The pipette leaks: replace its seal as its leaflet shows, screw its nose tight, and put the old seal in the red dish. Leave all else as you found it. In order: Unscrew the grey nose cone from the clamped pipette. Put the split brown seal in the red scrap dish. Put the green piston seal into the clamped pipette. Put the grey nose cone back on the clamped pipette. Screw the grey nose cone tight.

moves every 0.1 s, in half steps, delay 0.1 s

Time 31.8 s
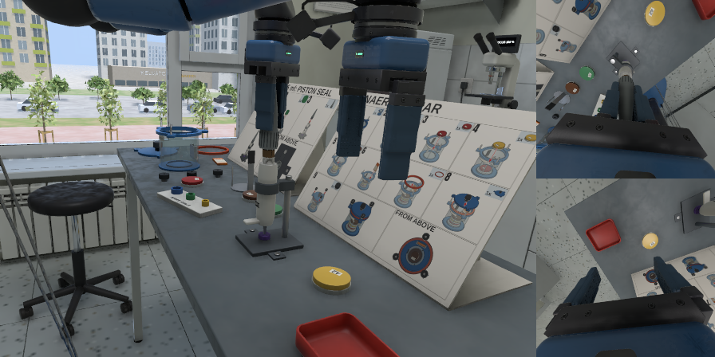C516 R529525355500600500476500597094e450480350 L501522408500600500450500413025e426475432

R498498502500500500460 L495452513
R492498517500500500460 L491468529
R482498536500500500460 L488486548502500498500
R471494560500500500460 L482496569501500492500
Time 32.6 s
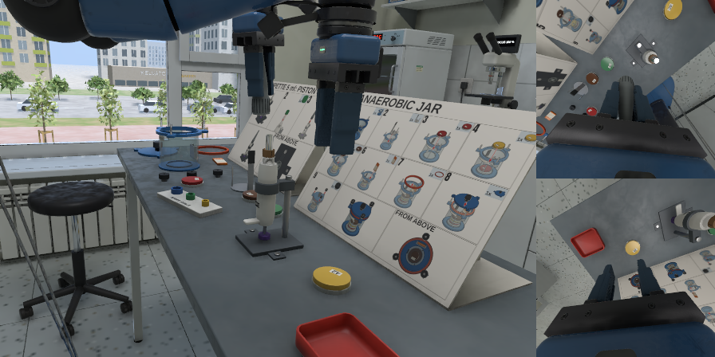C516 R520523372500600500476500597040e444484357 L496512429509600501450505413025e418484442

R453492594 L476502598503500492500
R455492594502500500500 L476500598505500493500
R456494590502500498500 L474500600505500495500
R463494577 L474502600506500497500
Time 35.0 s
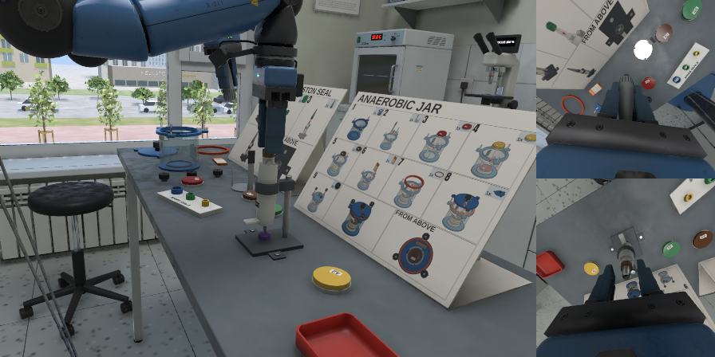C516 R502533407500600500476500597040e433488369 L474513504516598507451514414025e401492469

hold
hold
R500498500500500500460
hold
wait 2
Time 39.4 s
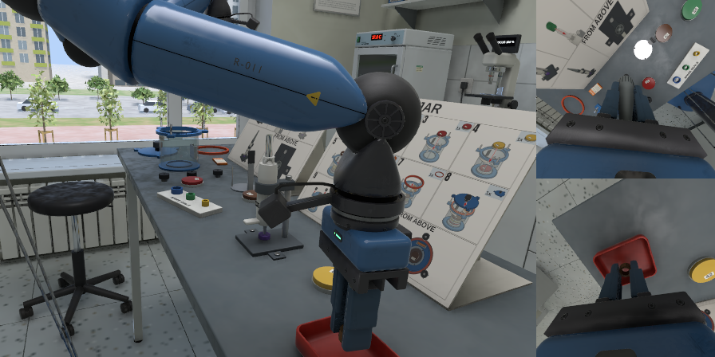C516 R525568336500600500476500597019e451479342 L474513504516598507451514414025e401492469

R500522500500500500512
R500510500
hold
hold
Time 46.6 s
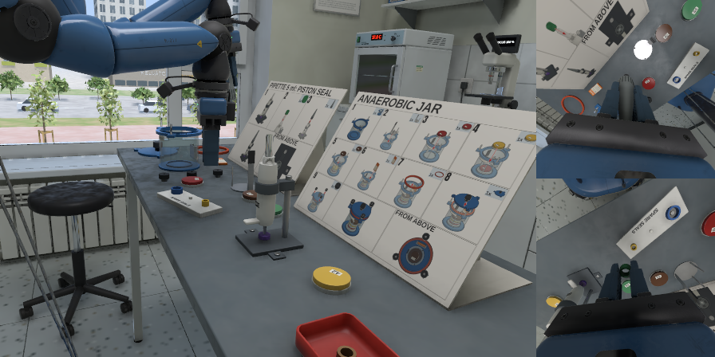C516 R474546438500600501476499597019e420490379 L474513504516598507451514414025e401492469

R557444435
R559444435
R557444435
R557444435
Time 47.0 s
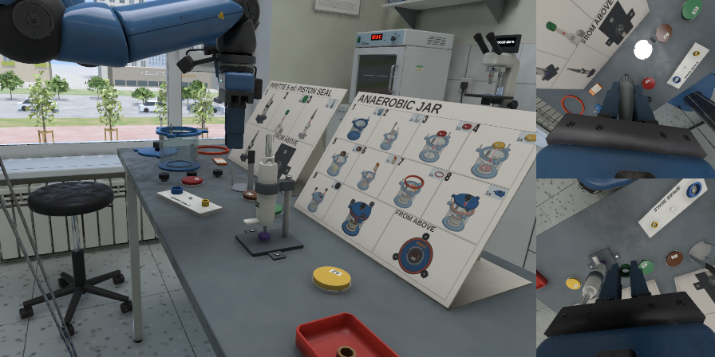C516 R487534424500600500476500597019e425490375 L474513504516598507451514414025e401492469

R553448439
R548454444
R537464455
R526478469
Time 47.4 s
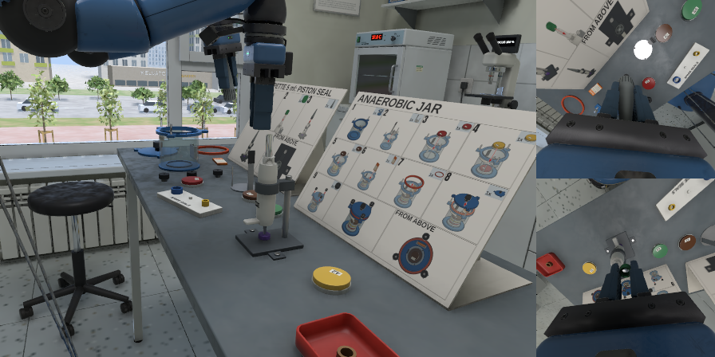C516 R498523411500600500476500597019e432488372 L474513504516598507451514414025e401492469

R516498482
R509512491
R503512496
hold
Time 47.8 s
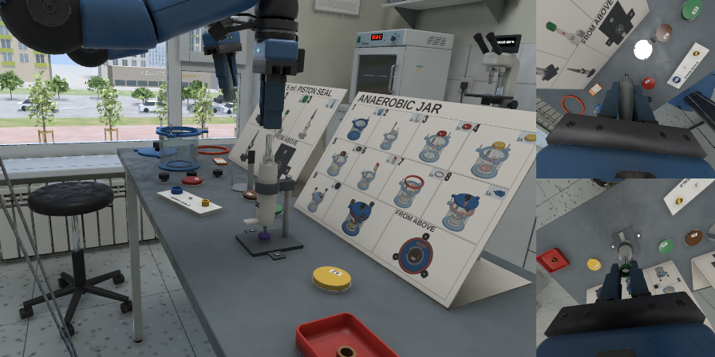C516 R501523408500600500476500597019e434487371 L474513504516598507451514414025e401492469

R500502500
hold
hold
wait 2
R498506500
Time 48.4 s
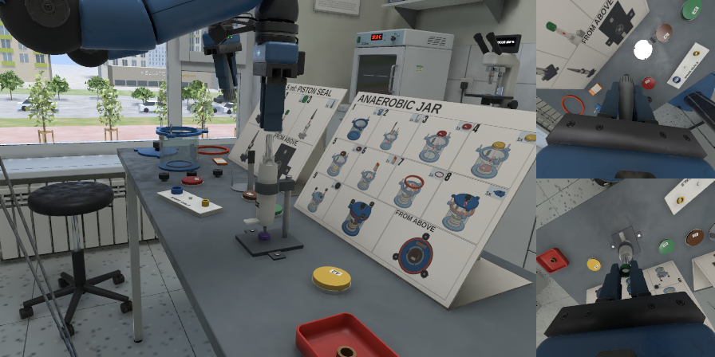C516 R502524408500600500476500597019e434487370 L474513504516598507451514414025e401492469

R498514500
R500522500
R500528500
R500534500
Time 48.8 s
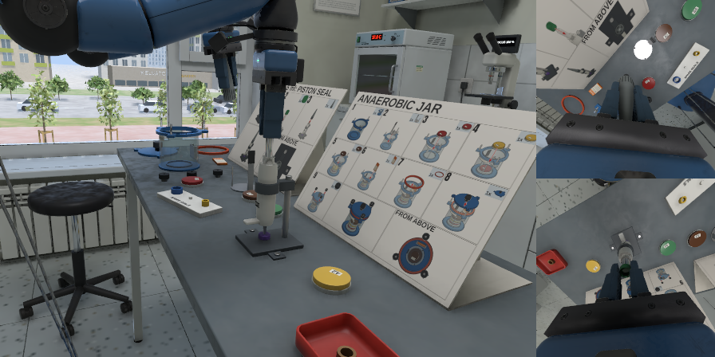C516 R501527408500600500476500597019e434487370 L474513504516598507451514414025e401492469

R502536500
R502528500
R502518500
R502510500
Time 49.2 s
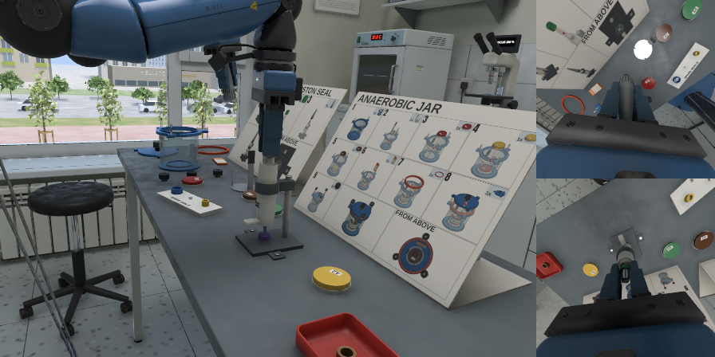C516 R501534408500600500476500597019e433488369 L474513504516598507451514414025e401492469

hold
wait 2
R502502500500500500517
hold
hold
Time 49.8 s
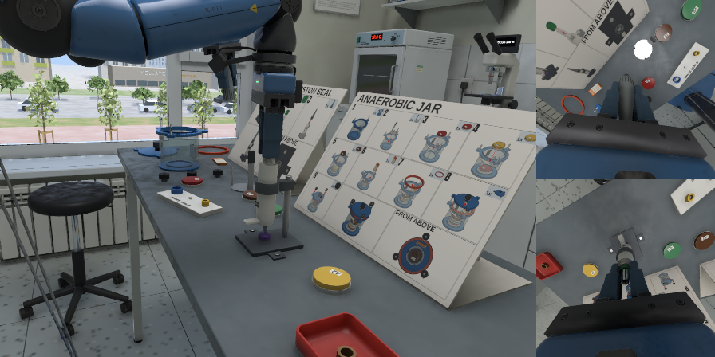C516 R501535408500600500476500597019e433488369 L474513504516598507451514414025e401492469

R500502500
hold
hold
hold
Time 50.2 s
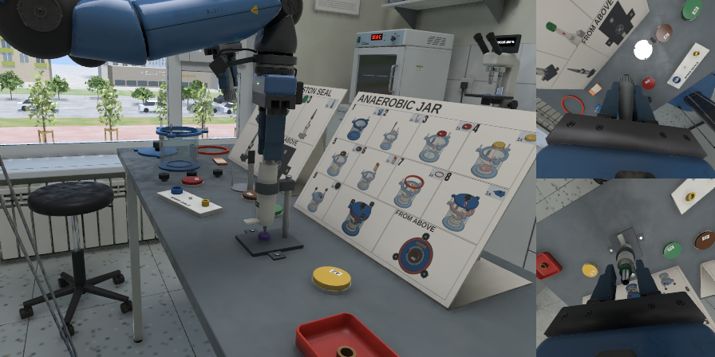C516 R502535408500600500476500597036e433488369 L475513504516599507451514414025e402492469

hold
hold
R500482500 L506500483
R500462500 L510500463
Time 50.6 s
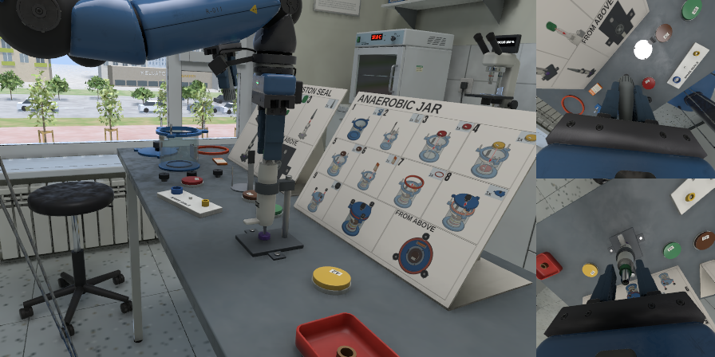C516 R502535408500600500476500597036e433488369 L474513504516598507451514414025e401492469

R500446500 L517498440502500498500
R502440496 L523496421
R506448485502500496500 L525498408498500498500
R515464472503500494500 L526498402
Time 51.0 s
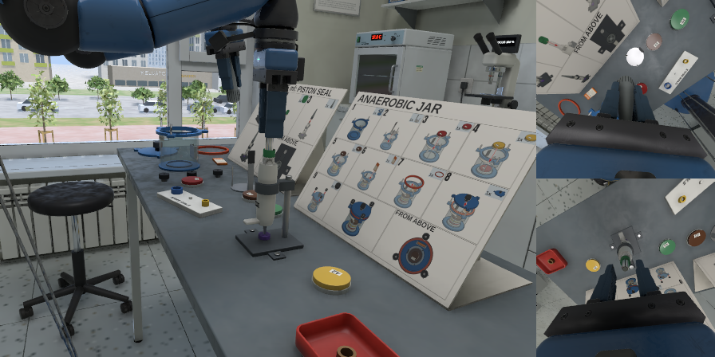C516 R502524408500600500476500597036e434487370 L478512492517598508451515414025e402492464

R521482455502500498500 L526498402
R527494440498500502500 L526498400496500498500
R535500425 L526498400494500501500
R542502412 L526498402494500503500
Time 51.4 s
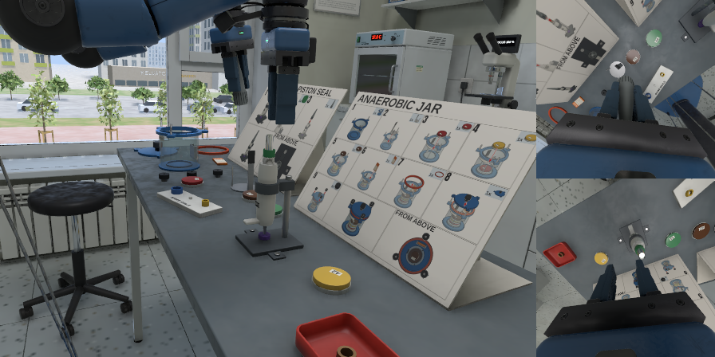C516 R506519398502600501476500597036e436487367 L484512470517598506451514414025e404492457

R543502406498500502500 L526498402495500505500
R543502406498500504500 L526498400497502504500
R543502406 L526498400497502506500
R543500408 L524498402495500509500
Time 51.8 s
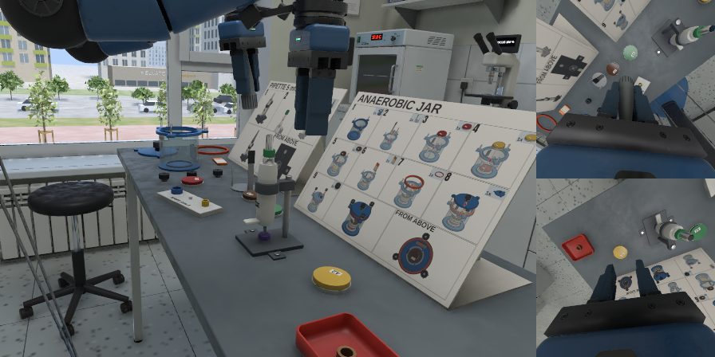C516 R516520378500600500476500597036e442485360 L491512448514599503451510414025e411489450

R540500413 L524498402495500511500
R537500421 L522498403497500510500
R527500440 L521498405499500512500
R517500460 L519498411499500512500
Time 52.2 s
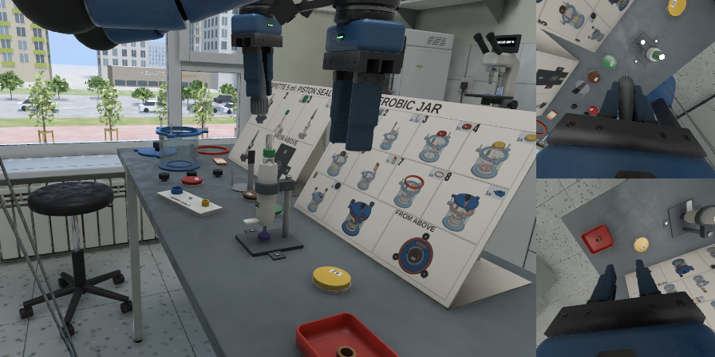C516 R526520359500600500476499597036e449481352 L497512426506600501450504413025e420482441

R510500481 L518498429
L514502450498500502500
R498498502 L507512471
L502518486
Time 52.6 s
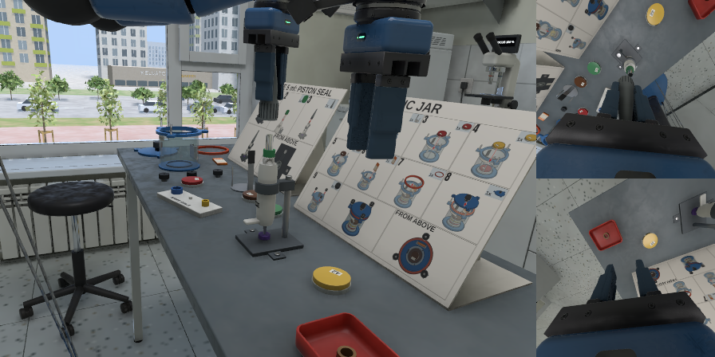C516 R528521353500600500476500597036e451479350 L501512410500600501450501413025e427474433

L501514494
hold
hold
hold
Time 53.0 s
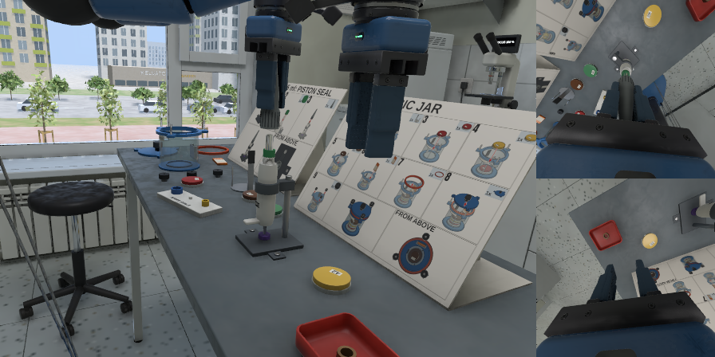C516 R528520354500600500476500597036e450480350 L501515408500600500450500413025e427474432

L500512500
L502524500
L502532500
L500534500
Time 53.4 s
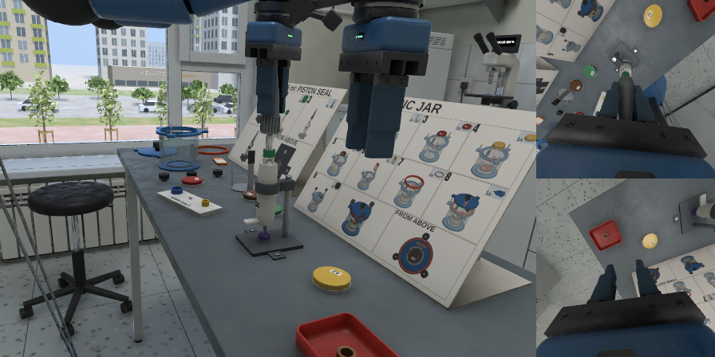C516 R528520354500600500476500597036e450480350 L502518408500600500450500413025e427474432

L498526500
L500514500
L500510500
L498510500
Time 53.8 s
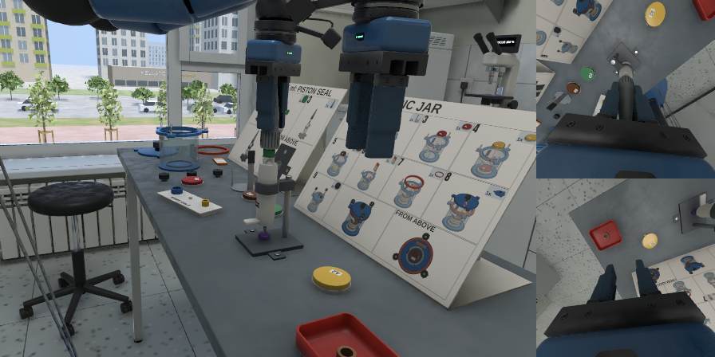C516 R528521354500600500476500597036e450480350 L502524408500600500450500413025e426475432

hold
hold
hold
L500508500
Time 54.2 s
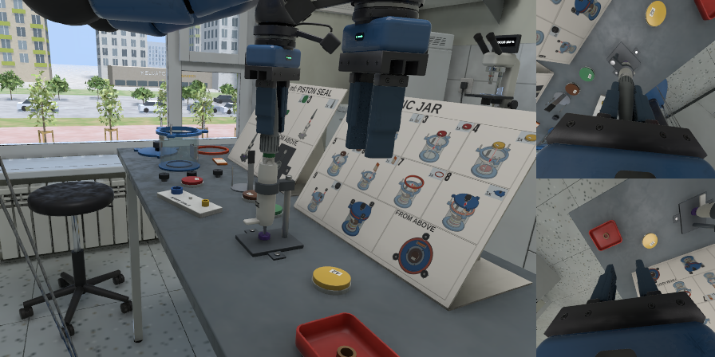C516 R528520354500600500476500597036e450480350 L502525408500600500450500413025e426475432

L500518500
L498520500
L498518500
L500510500
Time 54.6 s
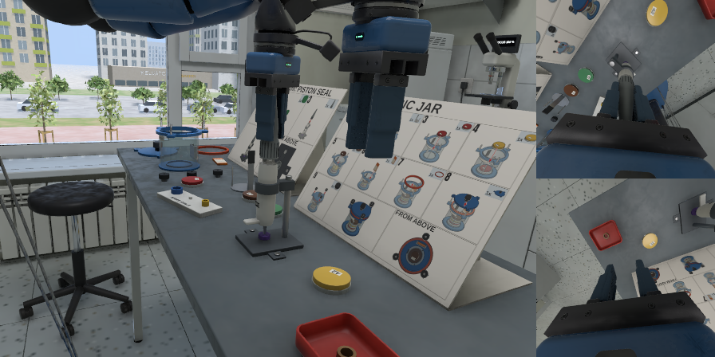C516 R528520354500600500476500597036e450480350 L502528408500600500450500413025e426476432

hold
hold
hold
L500504500500546500500
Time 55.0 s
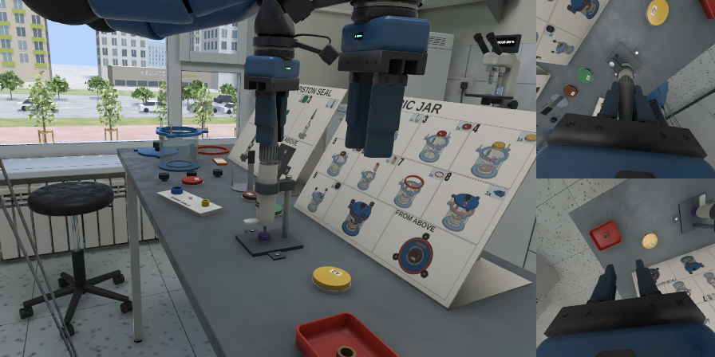C516 R528520354500600500476500597036e450480350 L502529408500600500450500413025e426476432

L500504500500592500500
L500504500500608500500
L500504500500610500500
L500504500500610500500
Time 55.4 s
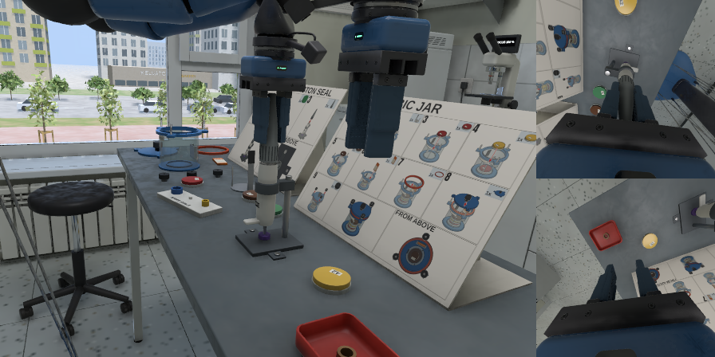C516 R528520354500600500476500597036e450480350 L502529408500600500408500462025e426476432

L500504500500610500500
L500504500500610500500
L500504500500610500500
L500504500500610500500
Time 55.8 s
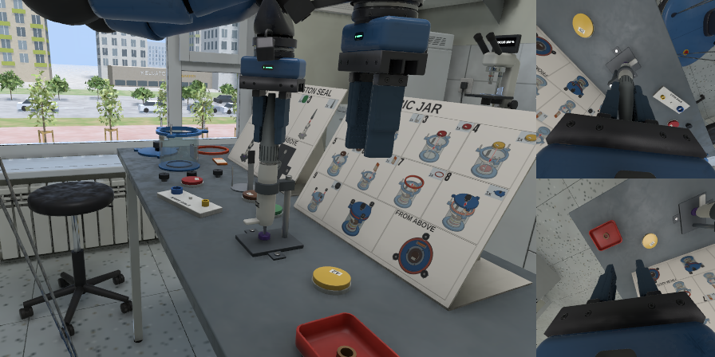C516 R528520354500600500476500597036e450480350 L501529408500600500410500543025e426476432

L500504500500612500500
L500504500500612500500
L500504500500610500500
L500504500500610500500
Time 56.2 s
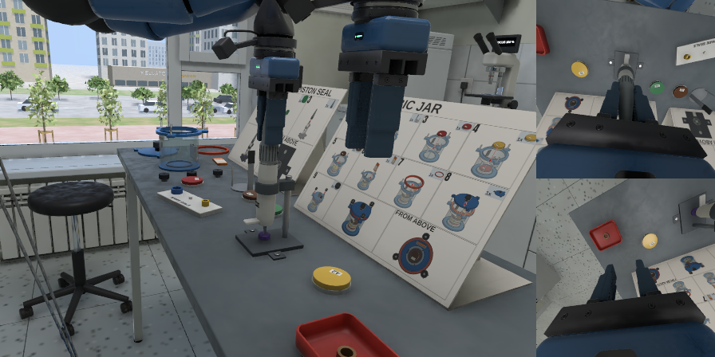C516 R528520354500600500476500597036e450480350 L501529408500600500472500596025e426476432

L500504500500610500500
L500502500500610500500
L500502500500610500500
L500502500500610500500
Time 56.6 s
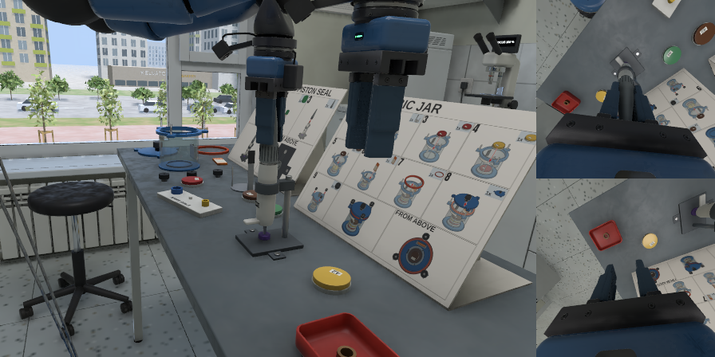C516 R528520354500600500476500597036e450480350 L501529408500600500552500585025e426476432

L500502500500610500500
L500502500500610500500
L500502500500610500500
L500502500500610500500
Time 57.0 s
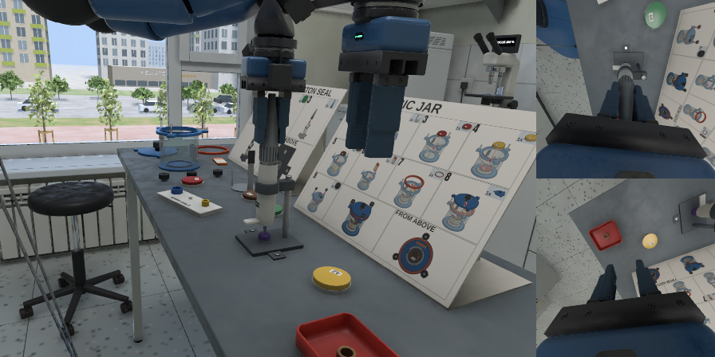C516 R528520354500600500476500597036e450480350 L501529408500600500598500518025e426476432

L500502500500610500500
L500502500500612500500
L500502500500610500500
L500502500500610500500
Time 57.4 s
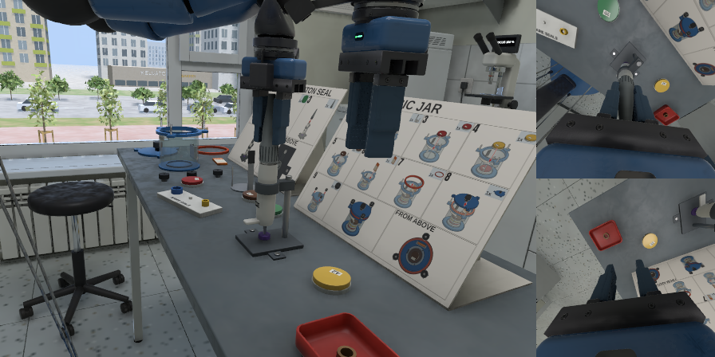C516 R528520354500600500476500597036e450480350 L502529408500600500579500439025e426476432

L500502500500610500500
L500502500500610500500
L500502500500604500510
L500502500500564500500
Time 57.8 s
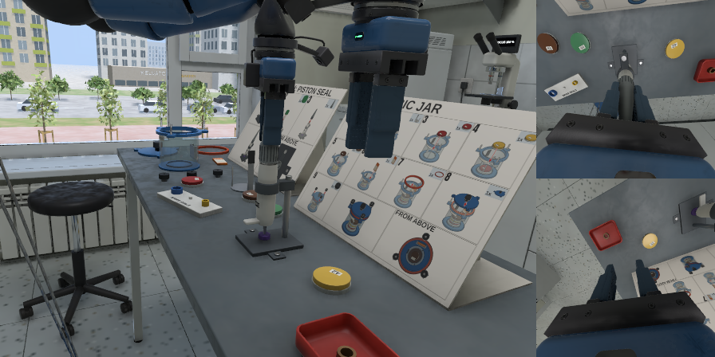C516 R528520354500600500476500597036e450480350 L502529408500600500509500400025e426476432

L500502500500522500500
hold
hold
hold
